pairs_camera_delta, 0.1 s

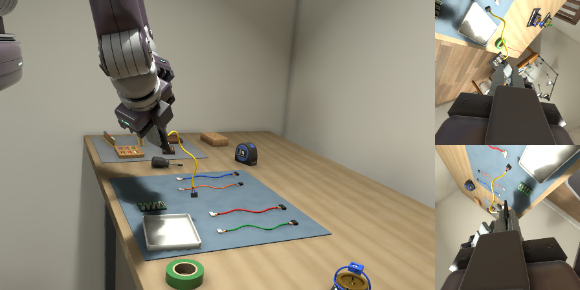R -115 -18 792, 7 51 86, -55 74 -39, 8. L -112 -60 835, 32 81 -49, 67 -56 -49, 17. Camera 387, 7 -96 -25

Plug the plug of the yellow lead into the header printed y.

R: position x=+0 y=+0 z=+0 rotation rx=-1.1 ry=-7.2 rz=-12.4 grip=-8 | L: position x=-5 y=-2 z=-7 rotation rx=-4.9 ry=-11.5 rz=+6.9
